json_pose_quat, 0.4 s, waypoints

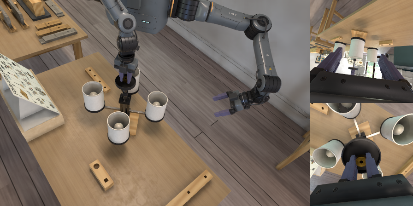R 339 31 389, 0 0 -100, 7 100 0, 25. L 312 499 310, 7 -78 -62, 100 9 0, 94. Base. Camera 1064 212 1145, -63 -2 -77, -18 98 12
{"right": {"position": [0.339, 0.031, 0.389], "rotation": [0.000, 0.037, 0.999, -0.001], "gripper": 0.025}, "left": {"position": [0.312, 0.499, 0.310], "rotation": [0.321, 0.608, 0.664, -0.294], "gripper": 0.094}, "base": [0.000, 0.000, 0.000]}

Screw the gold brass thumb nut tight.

{"right": {"position": [0.338, 0.030, 0.389], "rotation": [0.000, 0.489, 0.873, -0.001], "gripper": 0.000}, "left": {"rotation": [0.320, 0.609, 0.663, -0.295]}}
